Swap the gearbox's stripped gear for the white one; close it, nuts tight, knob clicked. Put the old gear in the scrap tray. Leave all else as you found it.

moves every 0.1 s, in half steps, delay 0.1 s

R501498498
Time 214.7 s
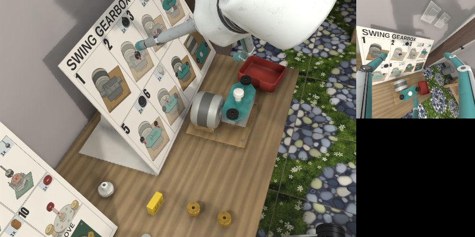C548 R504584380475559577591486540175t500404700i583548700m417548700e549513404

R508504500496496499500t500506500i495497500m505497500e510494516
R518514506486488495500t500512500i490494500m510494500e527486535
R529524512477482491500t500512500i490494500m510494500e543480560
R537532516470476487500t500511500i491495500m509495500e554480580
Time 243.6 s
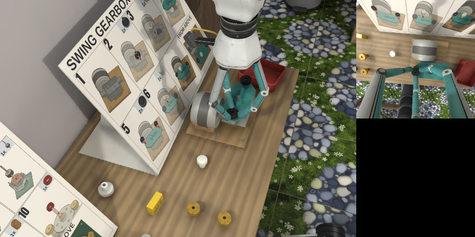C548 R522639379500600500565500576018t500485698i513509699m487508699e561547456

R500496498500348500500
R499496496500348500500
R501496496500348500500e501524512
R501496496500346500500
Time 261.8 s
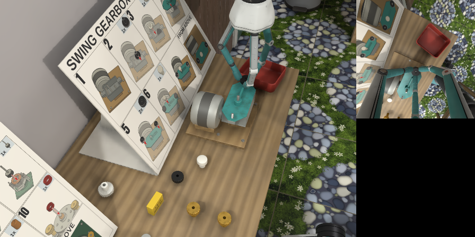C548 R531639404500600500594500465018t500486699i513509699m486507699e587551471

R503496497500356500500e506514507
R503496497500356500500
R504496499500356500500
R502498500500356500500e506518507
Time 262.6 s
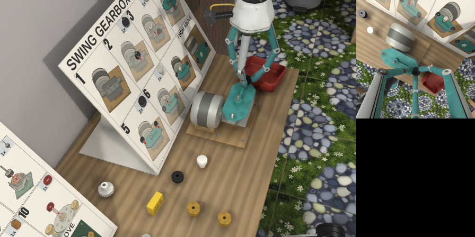C548 R532639404500600500530500595018t500486699i514508699m486507699e587555472

R500496500500356502500
R500496498500356502500
R500498498500356500500e503512503
R500496498500356500500
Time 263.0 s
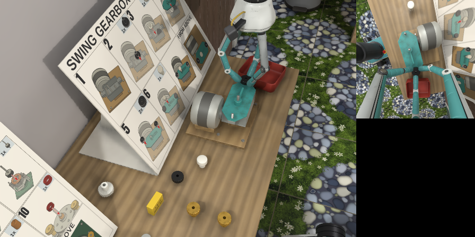C548 R532639404500600500451500587018t500486699i514508699m487508699e587557473

R500496498500356500500i478486490m521490491
R500496498500356500500e502510501
R499496496500356500500
R499496496500366500500
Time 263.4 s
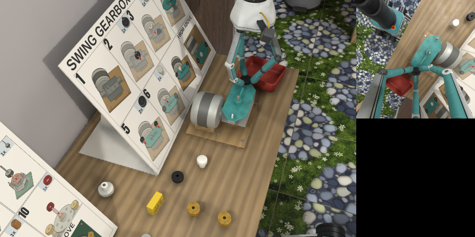C548 R532639404500600500403500525018t500486699i514508699m487508699e587559473

R499496496500382500500e503510503
R501496496500410500500
R501496496500446502500
hold
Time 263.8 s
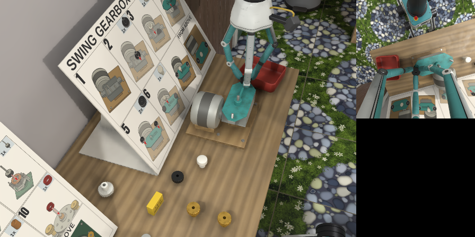C548 R532639404500600500409500458018t500486699i514508699m487508699e587560473

hold
hold
R501496496502500500500
hold
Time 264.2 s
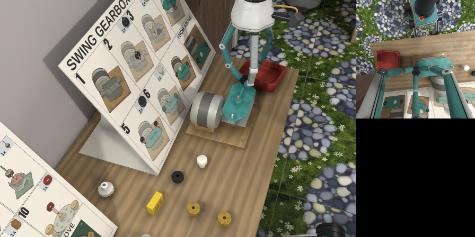C548 R532639404500600500415500448018t500486699i514508699m487508699e587560473

Rt500517494i477486490
R501496496500502500500t500513496i482490493m516492494
R501496496500506500500t500504499i494496498m506497498
R501496496500516500500t500499500i501500500m499500500
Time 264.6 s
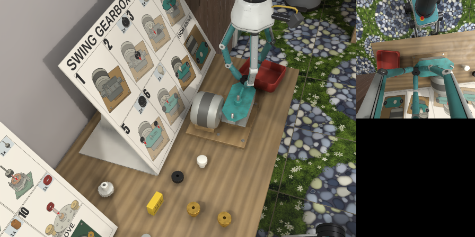C548 R532639404500600500415500448018t500486699i514508699m487508699e586560473

R501492496500538500500t500499500i501501500m499501500
R501488498500564500500t500499500i502501500m499501500e511492502
R501488498500598500500t500499500i502502500m498501500e511490502
R501492498500624500500t500497499i503502500m497502500e511490502
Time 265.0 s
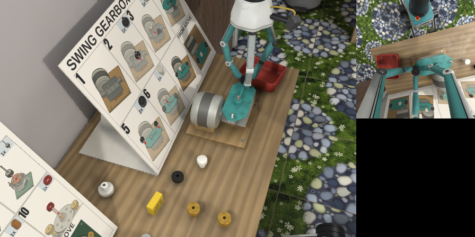C548 R532638404500600500407500464023t500482700i516509699m485509699e586560473

R501496498500640500500i502501500m498501500e508492500
R501498498500646502500t500497500i501501500m499501500
R501498498500648502500m499500500
R501498498500648502500e511494504
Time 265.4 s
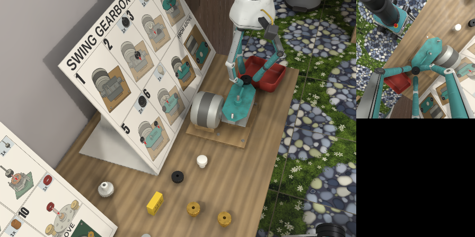C548 R532637404500600500407500536028t500479699i519510699m482510699e587557473

R501498498500650500500
R501496498500650500500
R501498498500650500500m500501500e509492502
R501498498500650500500
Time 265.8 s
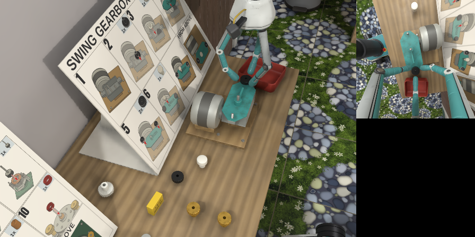C548 R532637404500600500465500593030t500479699i519511699m481510699e587556472

R501498498500650502500
R501498498500650502500e508492500
R501498498500648500500
R501498498500648500500e508484498
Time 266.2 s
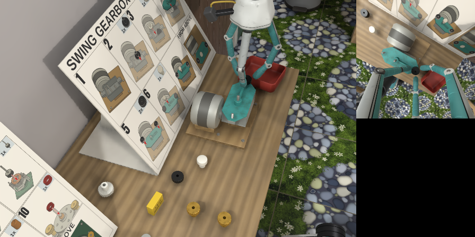C548 R532637404500600500547500588030t500479699i519511699m482511699e587554472

R501496498500650500500
R501498498500650500500
R501498498500650500500e506492499
R501498498500650500500
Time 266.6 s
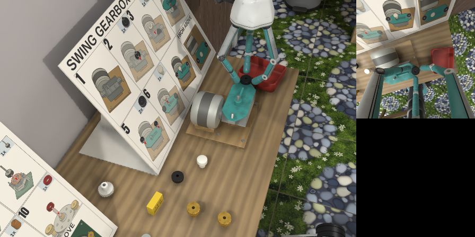C548 R532637404500600500597500524030t500479699i519511699m482511699e588552472

R501498498500650500500e505486495
R501498496502650500500
R501498496500648500500
R501498498500648500500e508488498
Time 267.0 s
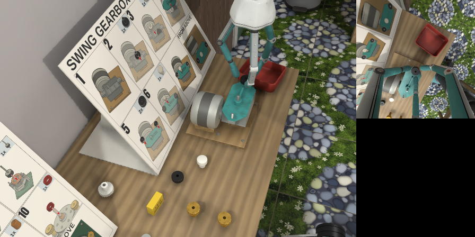C548 R532637404500600500582500443030t500479699i519511699m482511699e588549471

R501498498500650500500
R503498497500648500500
R501502498500632500500e503490495
R501508498500612500500
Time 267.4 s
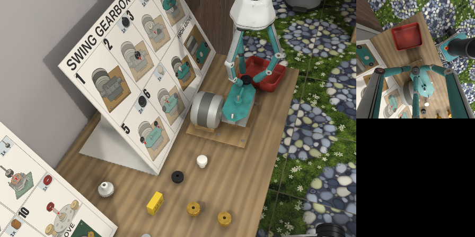C548 R532637404500600500512500401030t500479699i519511699m482511699e588547470

R501508498500574500500
hold
hold
hold
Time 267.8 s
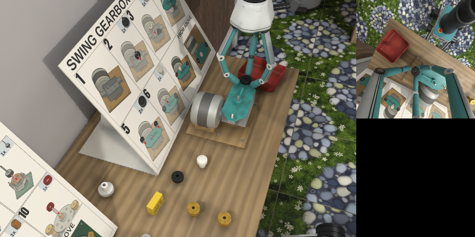C548 R532639404500600500463500407030t500479699i519511699m482511699e588546470

hold
hold
R501496498502498500500t500505500i496498500m504497500
R500496498502496500500
Rt500505500i496498500
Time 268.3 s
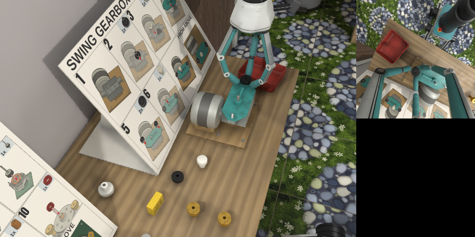C548 R532639404500600500462500407025t500481699i517510699m483510699e588546469

R500498498500494500500t500499500i496498500m504498500
R501498498500490500500t500499500i499500500m504497500
R501498498500482502500t500502499i498499499m501499499
R501498498500464500500t500510497i490494496m509495496
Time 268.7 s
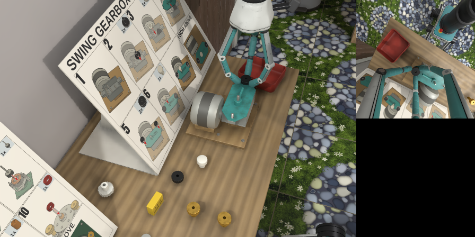C548 R532639404500600500466500406022t500481700i515509700m486508700e588546469

R503498497500440500500t500515495i483490493m516491493
R501498498500406500500t500513496e506512507
R501498498500380500500m517493494
R501496498500362500500t500511497i485489494
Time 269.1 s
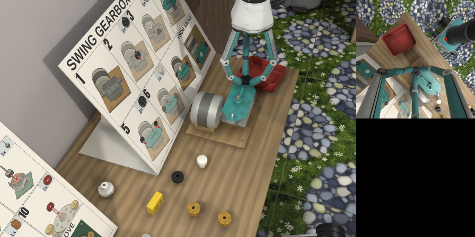C548 R532639404500600500503500400018t500485698i513509699m486506699e588547470

R501498498500354500500e504520507
R501498498500352500500t500512496i484488493m518493493
R503498497500350500500t500513495i482487492m520492492
R501496498502350500500t500515495i480485491m523491491e504516509
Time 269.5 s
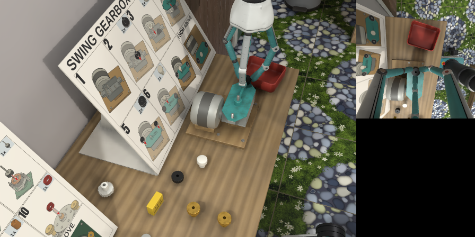C548 R532639404500600500575500434018t500485699i513509699m486507699e587549471

R501496498502350500500t500516495i479485491m524491491
R501496498500350500500e506512507
R502498500500352500500
R502498500500352500500
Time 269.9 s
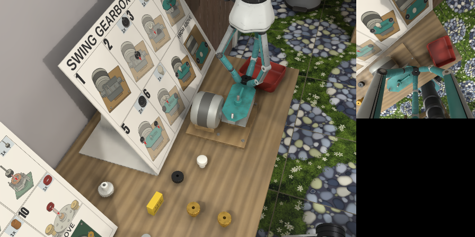C548 R532639404500600500599500512018t500485698i513509699m486507699e587552471

R502496500500350500500e506516507
R502496500500350500500
R502496500500350500500
R502498500500350500500t500516494m524492490e506516507
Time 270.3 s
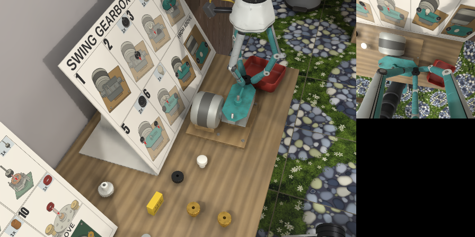C548 R532639404500600500557500582018t500485699i513509699m486507699e587554472

R500498500500350500500
R500496498500350500500e505508505
R500496498500352500500
R500496498500352500500m524493491
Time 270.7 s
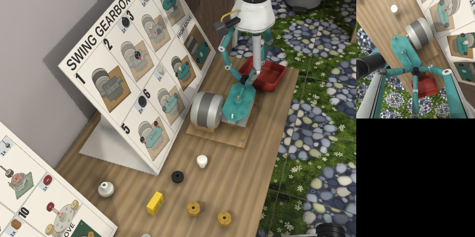C548 R532639404500600500476500597018t500485698i514509699m487507699e587556472

R500496498500354500500e506514507
R500498498500368500500
R500496498500388500500
R499496496500426500500
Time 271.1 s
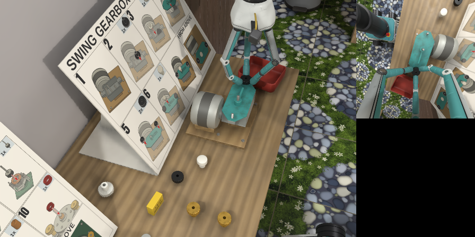C548 R532639404500600500414500551018t500485698i514508699m487508699e587558473

R499498496500460500500
hold
hold
hold
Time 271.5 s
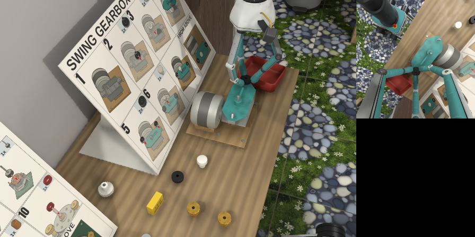C548 R532639404500600500404500529018t500485698i514508699m487508699e587559473

hold
R499496496500506502500t500508498i489493496m512496496
R499494496500516502500t500501500i500500501m500500501e509494502
R499492496500540502500t500499500i501500500m499500500
R499488496500566500500t500499500i501501500m499501500
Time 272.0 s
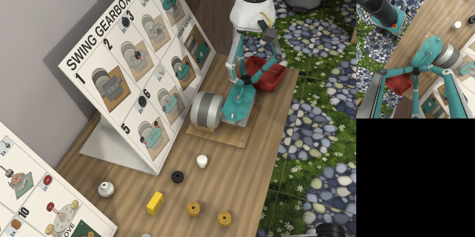C548 R532639404500600500405500531019t500484699i515508700m487508699e587558473

R499490496500598500500t500499499i501501499m499501499
R501490498500624500500t500499499i502502499m498501499e508490500
R501494498500640500500t500499499i502502500e508490500
R501496498500646500500i502501500m498501500
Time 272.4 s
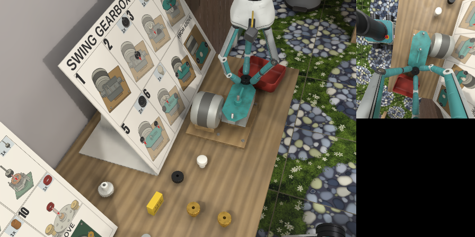C548 R532637404500600500430500571024t500482698i516509699m485509699e587557473

R501498498500648500500t500498501m498501501e509494502
R501498498500650502500t500498501m498501501
R501496498500650502500t500498501e510486500
R503498497500650502500
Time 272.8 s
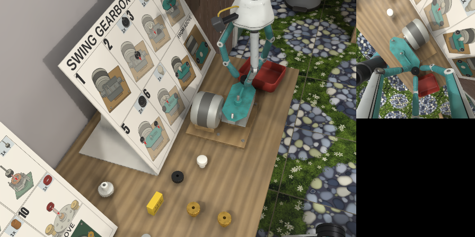C548 R531637404500600500505500600028t500480699i518510699m482510699e587555472

R501498498500650500500
R501498498500650500500t500499500e506494501
R501498498500650500500
R501498498500650500500e508486498
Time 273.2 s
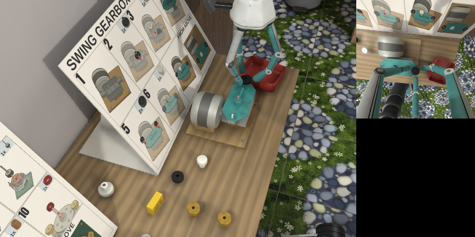C548 R532637404500600500578500562029t500479699i518510699m482510699e587553472

R501498498500650500500
R501498498500650500500
R501498498500650500500e505488497
R501498498500650500500
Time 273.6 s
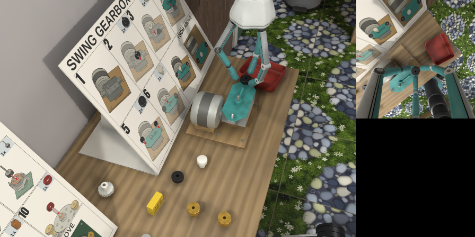C548 R532637404500600500598500482030t500478699i518510699m482510699e588551471

R501496496500650500500
R501496498500650500500e505486495
R501498498500650500500e503494497
R501498498502646500500e503504503
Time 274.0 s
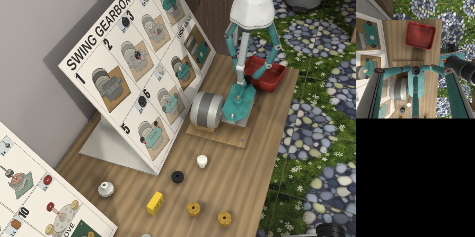C548 R532637404500600500552500414030t500478699i518510699m482510699e588548470

R501504498500632500500
R501508498500612500500
R501508498500574500500
hold
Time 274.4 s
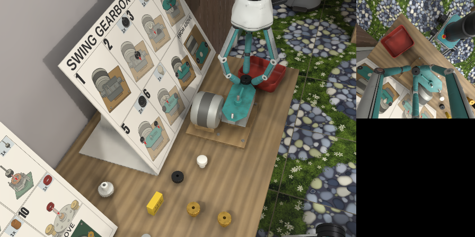C548 R532638404500600500478500402030t500478699i518510699m482510699e588548470

hold
hold
R501498498500502500500
hold
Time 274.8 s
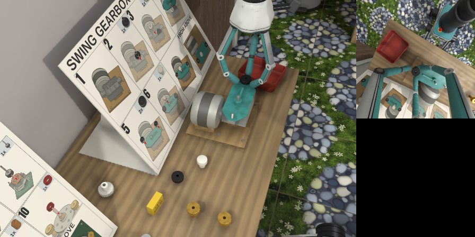C548 R532639404500600500462500408030t500478699i518510699m482510699e588548470

hold
hold
R501496498500498502500t500504500i496498500m504498500
R501496498500496502500
R501498498500494500500t500504500m504498500
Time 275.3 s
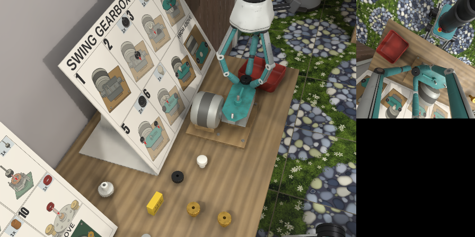C548 R532639404500600500462500408028t500479699i518510699m482510699e588548470

R501498498500494500500t500504500i496498500m504498500
R501498498502490500500t500504500m501500500
R501498496502484500500t500501500i499499500m502499500
R501498496500464500500t500506497i491494496m510494496
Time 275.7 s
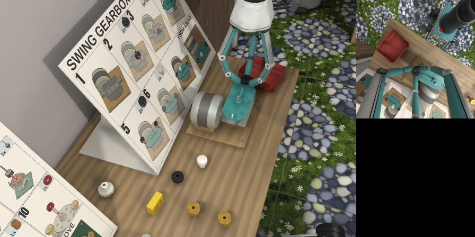C548 R532638404500600500465500406021t500483700i515509700m485509700e588548470

R501498498500438500500t500513495i483489493m519489492
R501498498500406500500t500518493i478487490m524488489e506514507
R501496498500380500500i479487491m523490491
R501496498500362500500t500516495e503514503
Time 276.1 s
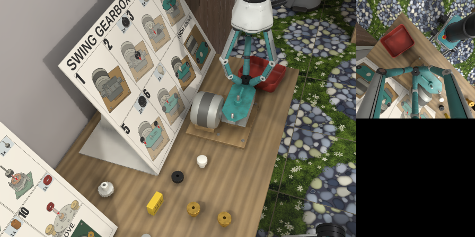C548 R532639404500600500494500400018t500485698i513509699m486506699e587550471

R501496498500354500500t500515495i480486491m523491491
R501496498500352500500i480485491m524491491
R501496498500350500500e503516505
R501496498502350500500
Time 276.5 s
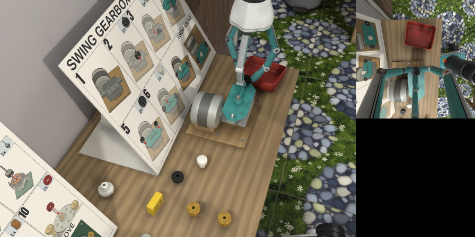C548 R532639404500600500567500426018t500485698i513509699m486506699e587552471

R501496498502350501500e506512507
R501496498500350502500
R501496498500352500500e508512508
R502498500500352500500m524492490
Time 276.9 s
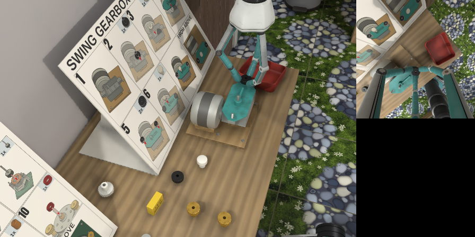C548 R532638404500600500600500502018t500485698i513508699m486507699e587554472

R501496498500350500500
R502496500500350500500e505512503
R500496500500350500500
R500496498500350500500
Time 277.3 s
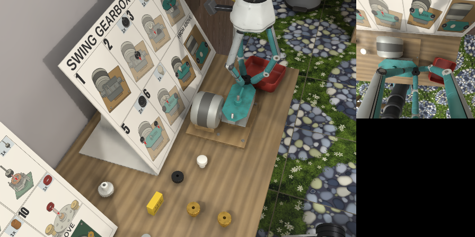C548 R532639404500600500565500576018t500485698i514508699m487507699e587556472

R500496498500350500500e506514507
R500496498500352500500
R500496498500352500500
R500496498500350500500e505512505
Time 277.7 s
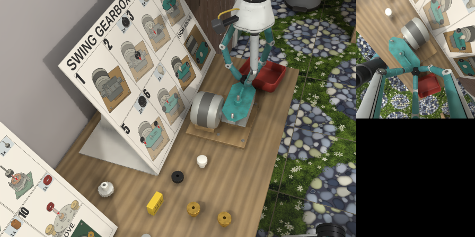C548 R532638404500600500487500599018t500485698i514508699m487507699e587557473

R500496498500354500500
R500496498500368500500
R499496496500388500500i478486490m524493491e505508505
R499496496500426500500
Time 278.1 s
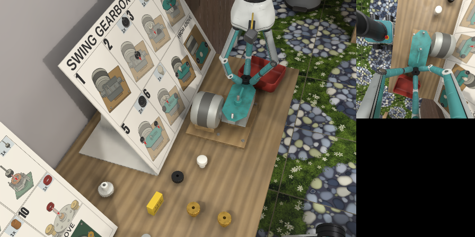C548 R532638404500600500419500558018t500485698i514508699m487507699e587559473

R499496496500460500500
hold
hold
hold
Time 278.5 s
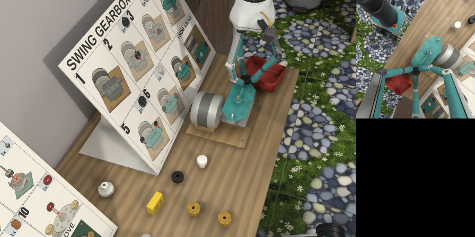C548 R532638404500600500404500529018t500485698i514508699m487508699e586560473

hold
R501496496500506502500t500508498i489493496m512496496
R501496496500516502500t500499500i500500501m500500501
R501492496500540500500i501500500m499500500
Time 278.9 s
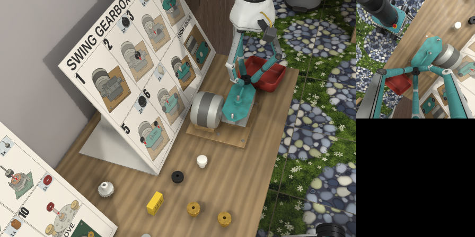C548 R532638404500600500404500530019t500484699i514508699m487508699e586560473

R499488496500566500500t500499500i501501500m499501500
R499488496500598500500t500499499i501501499m499501499e506488499
R501490498500622500500t500498499i502502499m498501499
R503494497500638500500i502501500
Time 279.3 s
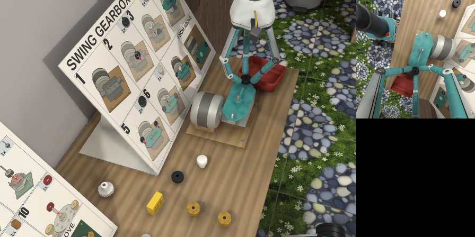C548 R531637404500600500423500564023t500482698i516509699m485509699e586559473

R503498497500644500500t500499501i502501500m497501500e509494502
R501498498500648500500t500499502i501501501m498501501
R501498498500648502500m498501501
R501498498500648502500t500498500i501501500e508488498
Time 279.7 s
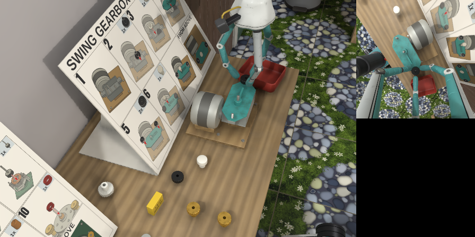C548 R532637404500600500494500600028t500480699i518510699m482510699e587557473

R501498498500648500500t500499500
R501496498500648500500
R501496498500650500500
R501498498500650500500e508488500
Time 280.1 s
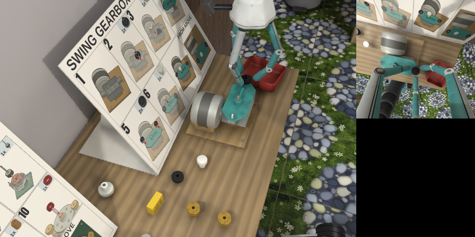C548 R532637404500600500570500571030t500478700i519511699m481511699e587555472

R501498498500650500500
R501498498500648500500
R501498498500648500500
R501498498500648500500e506492499
